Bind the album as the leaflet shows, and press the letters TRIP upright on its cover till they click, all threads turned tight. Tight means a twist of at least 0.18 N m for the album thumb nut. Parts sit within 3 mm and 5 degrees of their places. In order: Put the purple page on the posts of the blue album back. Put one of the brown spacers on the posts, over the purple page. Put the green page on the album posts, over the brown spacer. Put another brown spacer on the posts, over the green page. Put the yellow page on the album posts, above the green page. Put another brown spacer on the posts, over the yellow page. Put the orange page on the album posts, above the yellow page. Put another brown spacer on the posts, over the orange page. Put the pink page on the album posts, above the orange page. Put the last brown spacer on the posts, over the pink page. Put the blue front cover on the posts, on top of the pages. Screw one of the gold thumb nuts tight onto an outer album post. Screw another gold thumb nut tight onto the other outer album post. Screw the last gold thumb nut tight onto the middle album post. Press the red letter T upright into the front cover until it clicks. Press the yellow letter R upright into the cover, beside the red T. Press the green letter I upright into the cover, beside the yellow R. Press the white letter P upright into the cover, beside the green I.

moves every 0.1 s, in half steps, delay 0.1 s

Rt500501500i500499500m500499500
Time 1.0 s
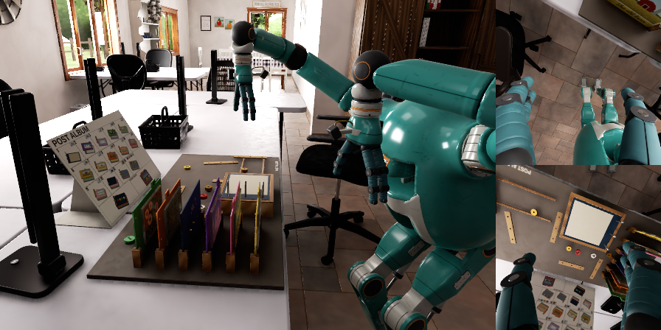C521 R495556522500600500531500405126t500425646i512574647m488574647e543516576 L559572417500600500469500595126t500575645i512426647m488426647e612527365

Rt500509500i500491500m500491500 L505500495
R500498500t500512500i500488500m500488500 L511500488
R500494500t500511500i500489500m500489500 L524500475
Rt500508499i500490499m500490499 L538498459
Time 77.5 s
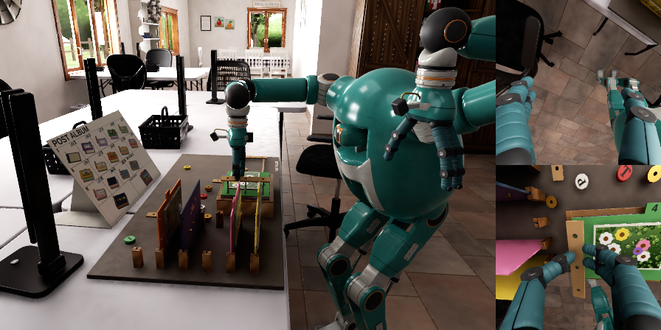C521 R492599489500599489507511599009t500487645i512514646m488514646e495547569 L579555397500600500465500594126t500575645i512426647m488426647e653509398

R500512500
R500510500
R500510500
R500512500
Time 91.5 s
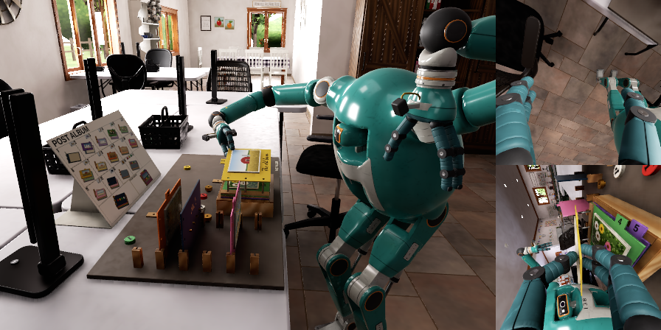C521 R487593531530523408500597524001t500491644i512509646m488509646e524562632 L579555397500600500465500594126t500575645i512426647m488426647e653509398

R500508500
R500506500
hold
hold
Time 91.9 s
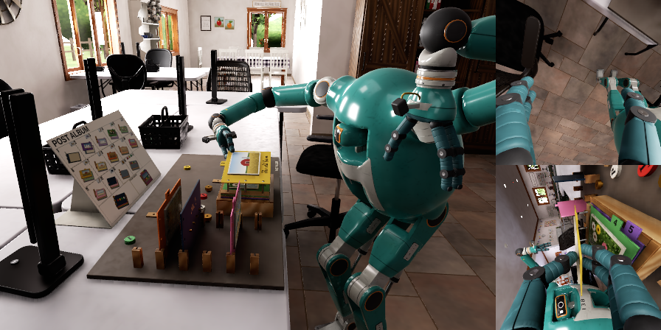C521 R487594531530523408500597524001t500491644i512509646m488509646e524563632 L579555397500600500465500594126t500575645i512426647m488426647e653509398

hold
R500502500
R500506500
R500514500
R502522498500502500500
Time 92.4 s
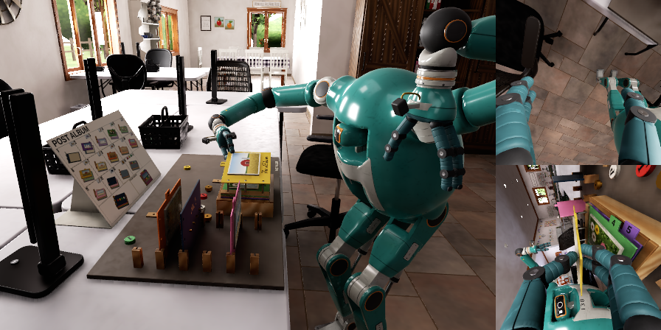C521 R487596532530523408500597524001t500491644i512509646m488509646e524564632 L579555397500600500465500594126t500575645i512426647m488426647e653509398

R500526500
R500524500
R500520500t500528482m500474485
R500514500
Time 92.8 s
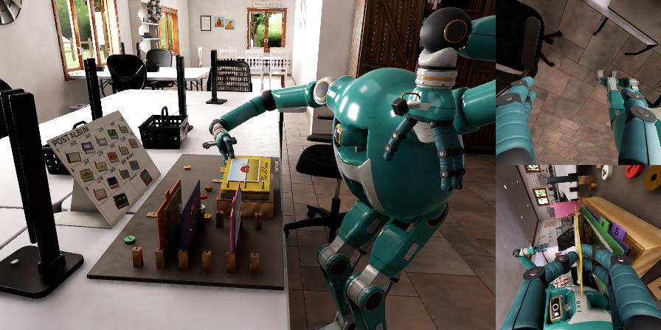C521 R487601531530523407500597524001t500491644i512509646m488509646e525567631 L579555397500600500465500594126t500575645i512426647m488426647e653509398

hold
hold
hold
Rt500515493i500486494m500486494
R500500502t500501500i500499500m500499500
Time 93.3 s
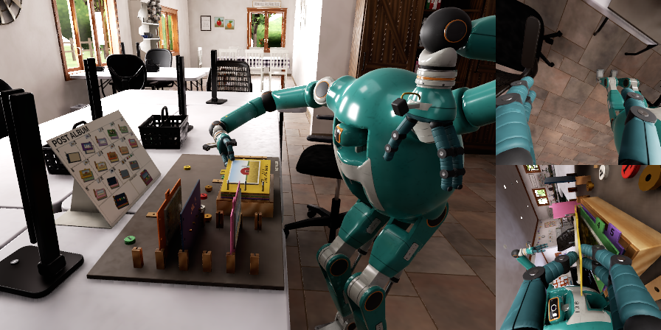C521 R487602531530523407500597524001t500491644i512509646m488509646e525567631 L579555397500600500465500594126t500575645i512426647m488426647e653509398

Rt500499500i500501500m500501500
Rt500498500i500503500m500503500
Rt500497499i500503499m500503499
Rt500492499i500509499m500509499
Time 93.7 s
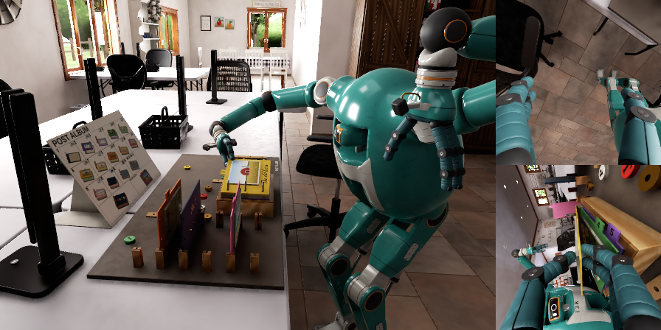C521 R487602532530523407500597524007t500487645i512512647m488512647e525567631 L579555397500600500465500594126t500575645i512426647m488426647e653509398

Rt500486500i500514500m500514500
Rt500488501i500512500m500512500
Rm500507500
hold
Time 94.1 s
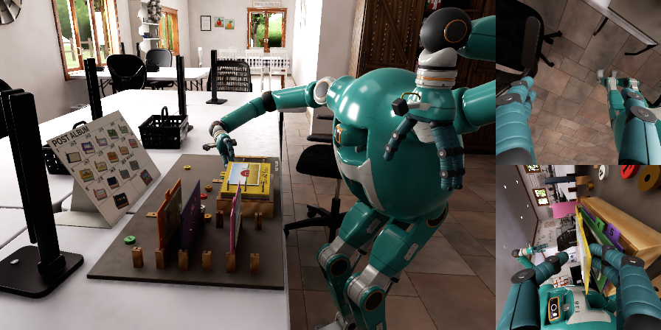C521 R487602532530523407500597524033t500475645i512525646m488525647e525567631 L579555397500600500465500594126t500575645i512426647m488426647e653509398

hold
R499500504
R498500508
R497500514
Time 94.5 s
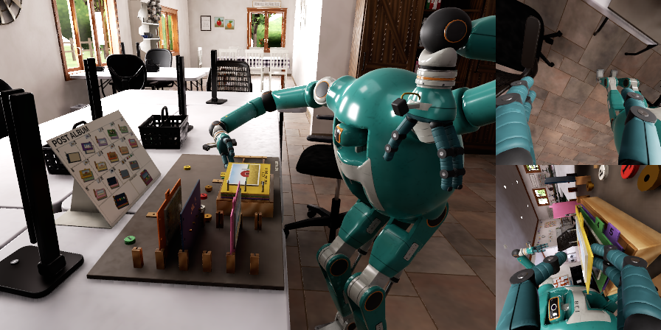C521 R486602532530523407500597524035t500474645i512526646m488526647e525567631 L579555397500600500465500594126t500575645i512426647m488426647e653509398

R496500516
R496500518m500499500
R498500520
R497500522
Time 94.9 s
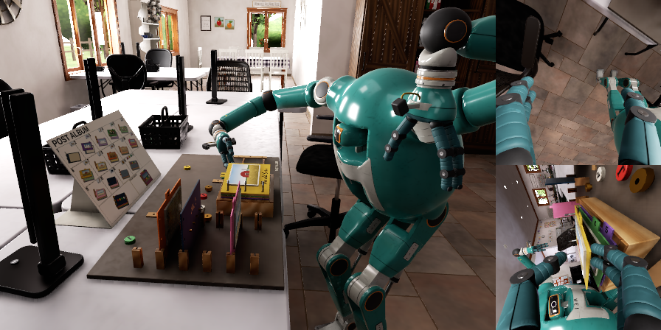C521 R486602536530523407500597524035t500474645i512526646m488526647e526566632 L579555397500600500465500594126t500575645i512426647m488426647e653509398

R495498521
R495496521
R497492524i500499500
R496486526502500500500e502474509
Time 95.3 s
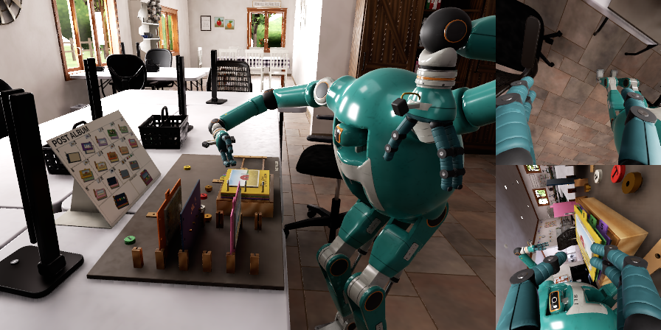C521 R485601541530523407500597524034t500474645i512526646m488525646e527564634 L579555397500600500465500594126t500575645i512426647m488426647e653509398

R497480532508500502500
R499480541517500506500
R501490549529500509500
R504504556543500510500
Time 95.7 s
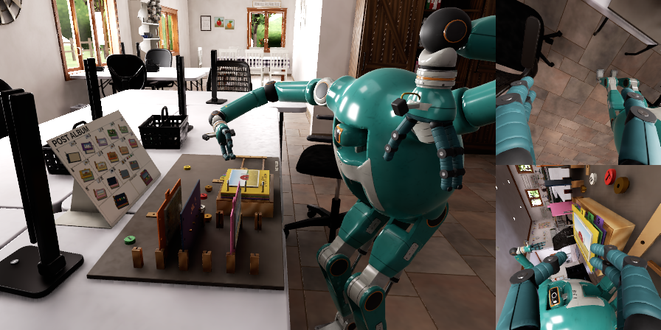C521 R484598550528535411497593536034t500474645i512525646m488525646e529553637 L579555397500600500465500594126t500575645i512426647m488426647e653509398

R507516561553502512500
R509522561558502515500
R510526564560502516500
R508526563560504516500
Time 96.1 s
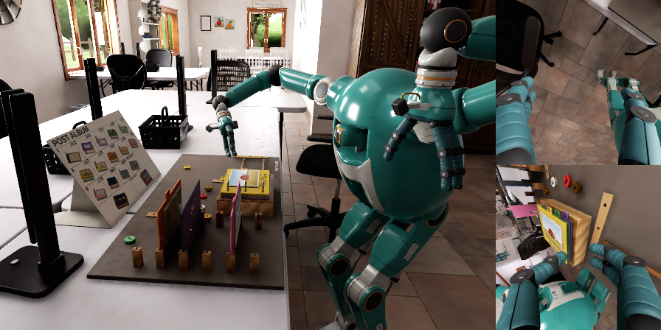C521 R486603564521571433489570571034t500474645i512525646m488525646e533536639 L579555397500600500465500594126t500575645i512426647m488426647e653509398

R507524559556504515500
R507524553550502513500
R507518541539502511500
R504512528527502506500
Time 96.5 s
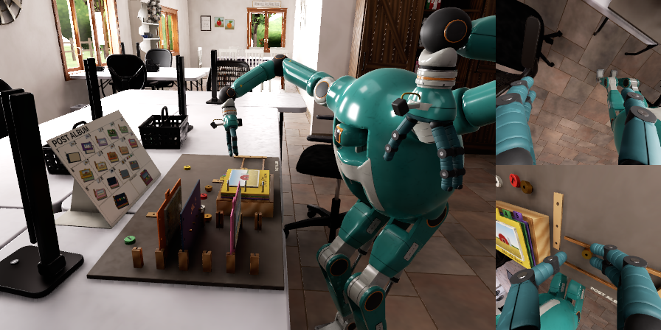C521 R487608576511592462486539591034t500474645i512525646m488525646e536528639 L579555397501600500465500594126t500575645i512426647m488426647e653509398

R503506515516500504500
R501504506
R500500502502500500500
R500500500
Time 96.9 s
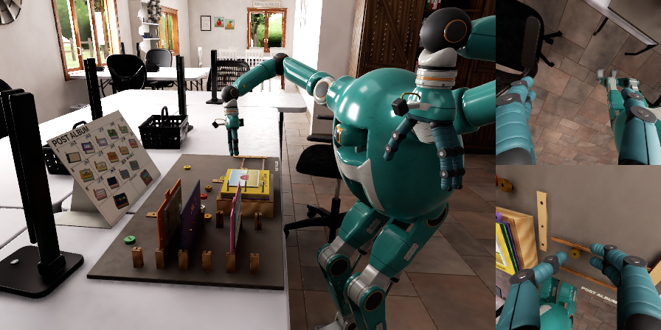C521 R487609578510595469485532594034t500474645i512525646m488525646e536527639 L579555397500600500465500594126t500575645i512426647m488426647e653509398

hold
B500500495
B501500481
B503499463
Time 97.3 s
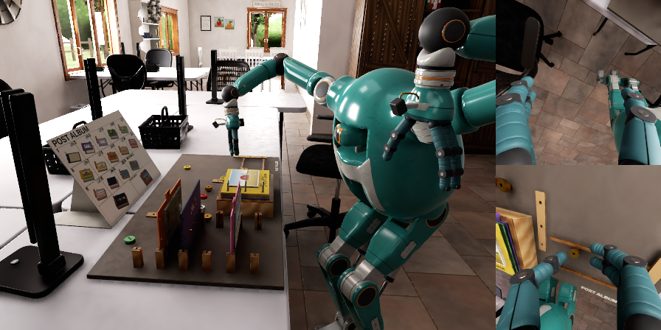C521 R489609581509595469487532594034t500474645i512525646m488525646e539527641 L577555398500600500467500595126t500575645i512426647m488426647e650509397

B504499450
B504499445
B503499449
B502499461
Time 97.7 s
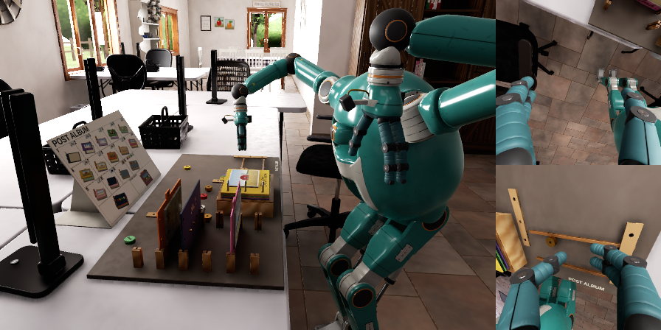C521 R497609600504595468502532595034t500474645i512525646m488525646e556527651 L556555405501600500482500598126t500575645i512426647m488426647e629509394

B501500480
hold
hold
hold
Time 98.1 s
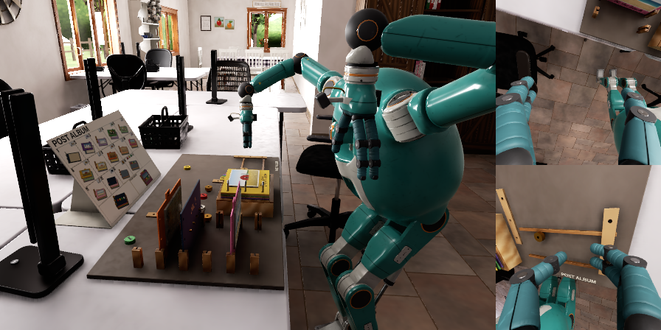C521 R500609604503595468505532595034t500474645i512525646m488525646e560527653 L552555407501600500486500599126t500575645i512426647m488426647e624509393

hold
hold
hold
R503504507508500500500
R505510515516500502500
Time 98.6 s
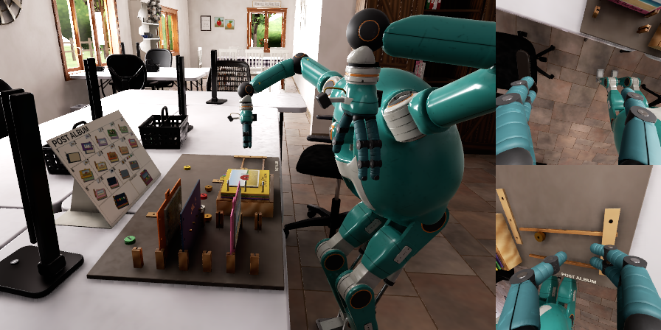C521 R500609604503595468505531595034t500474645i512525646m488525646e560527653 L552555407501600500486500599126t500575645i512426647m488426647e624509393

R511516525526502502500
R513524534536504502500
R511528533536502504500
R508528526528502502500
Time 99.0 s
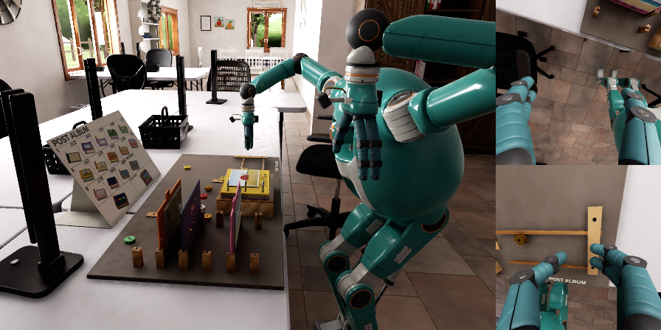C521 R502614610501599489507511599034t500474645i512525646m488525646e560529654 L552555407500600500486500599126t500575645i512426647m488426647e624509393

R507524516516502502500
R503516505508500502500
hold
R500502500
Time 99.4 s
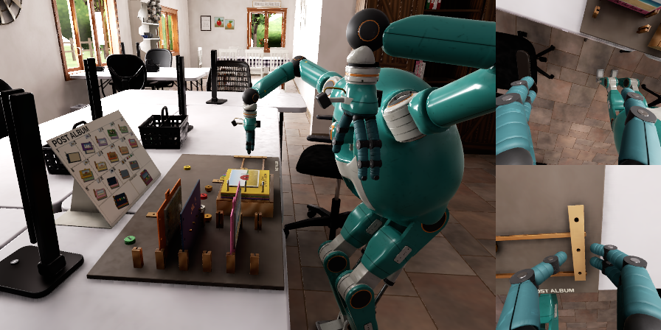C521 R503618614500600500507500600034t500474645i512525646m488525646e559531654 L552555407500600500486500599126t500575645i512426647m488426647e624509393

hold
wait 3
R500502500
R502506500
R504508501
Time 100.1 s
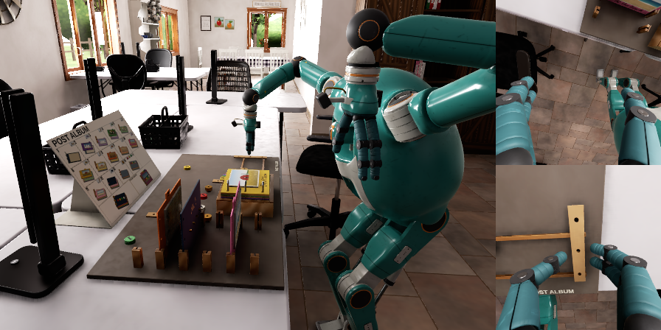C521 R503619614500600500507500600034t500474645i512525646m488525646e559531654 L552555407501600500486500599126t500575645i512426647m488426647e624509393

R504508501
R502510500
R502510500
R500510500
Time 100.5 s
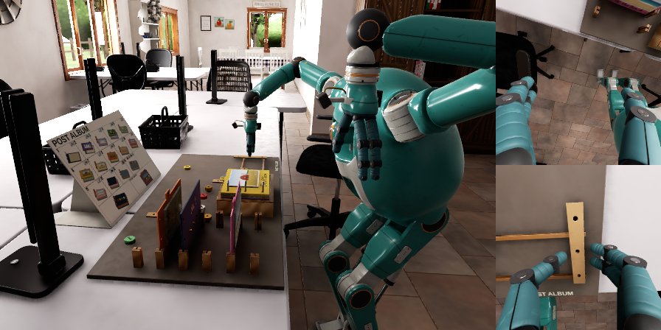C521 R503621614500600500507500600034t500474645i512525646m488525646e559532654 L552555407501600500486500599126t500575645i512426647m488426647e624509393

R500510500
R500512500
R500510500
R500508500
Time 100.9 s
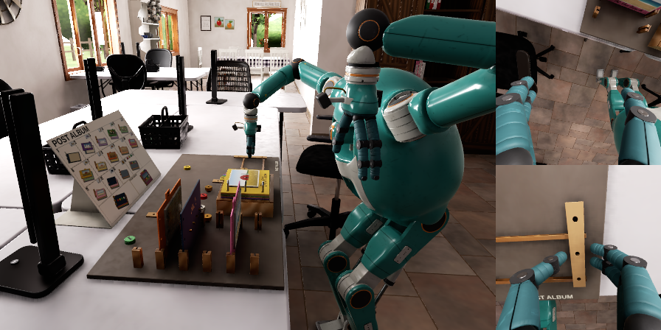C521 R503623614500600500507500600034t500474645i512525646m488525646e558534654 L552555407501600500486500599126t500575645i512426647m488426647e624509393

hold
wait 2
Rt500505500i500496500m500495500
hold
Ri500496500m500495500
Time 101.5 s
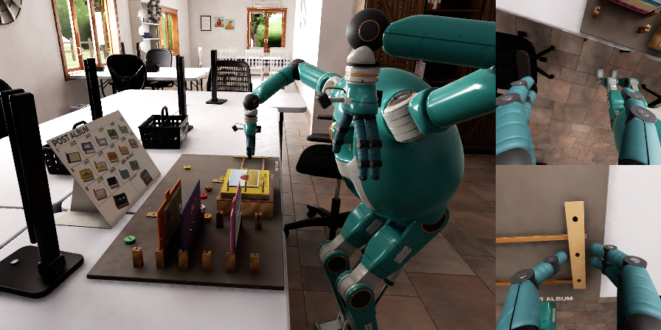C521 R503623614500600500507500600031t500476645i512524646m488523647e558534654 L552555407501600500486500599126t500575645i512426647m488426647e624509393

Rt500505500i500496500m500495500
Rt500505500i500496500m500495500
Ri500496500m500495500
Rt500505500i500496500m500495500
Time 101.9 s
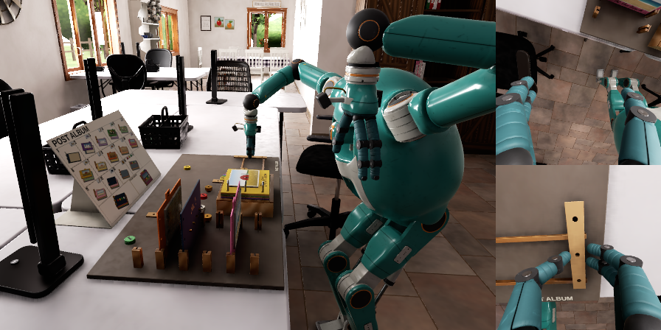C521 R503623614500600500507500600019t500482645i512519646m488517647e558534654 L552555407501600500486500599126t500575645i512426647m488426647e624509393

Rt500505500i500496500m500495500
Rt500500501i500496500m500499500
Rt500499500i500496501
R500502500498500498500i500496501m500501500
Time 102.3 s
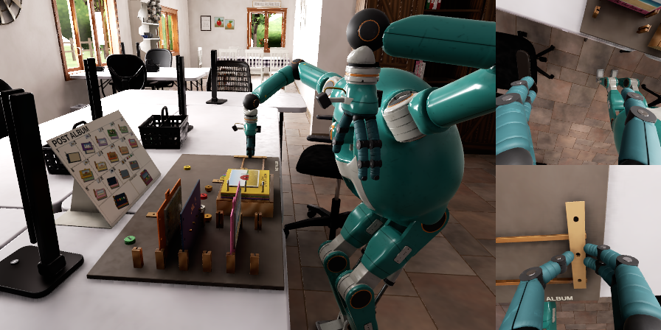C521 R503623614500600500507500600013t500484646i512515646m488515647e558534654 L552555407500600500486500599126t500575645i512426647m488426647e624509393

Ri500495500
R500502500500500500500i500494500
Ri500494500
Ri500494500
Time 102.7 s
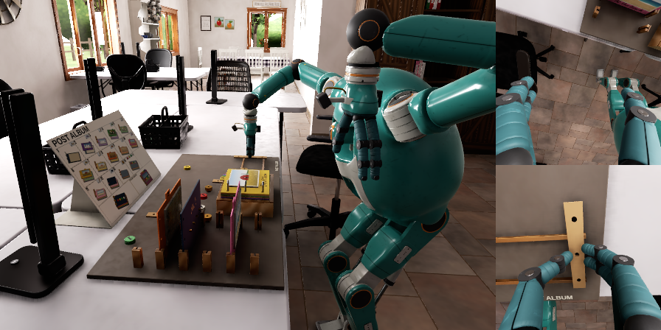C521 R503623614500600500507500600014t500483646i512512647m488516647e558534654 L552555407500600500486500599126t500575645i512426647m488426647e624509393

Ri500493499
Rt500506498i500494497m500495498
Rt500512495i500491495m500490496
Rt500516493i500489494m500487495
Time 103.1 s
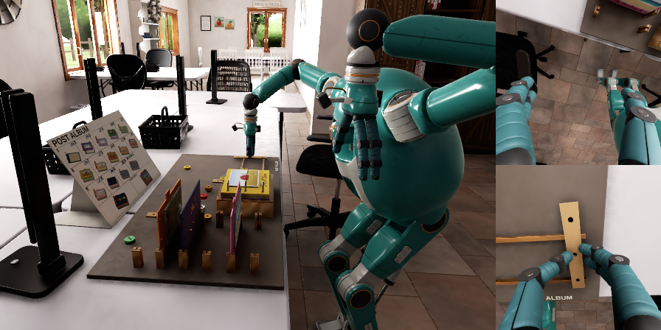C521 R503623614500600500507500600010t500484645i512507647m488514646e558534654 L552555407501600500486500599126t500575645i512426647m488426647e624509393

hold
hold
Rm500498500
R502502500
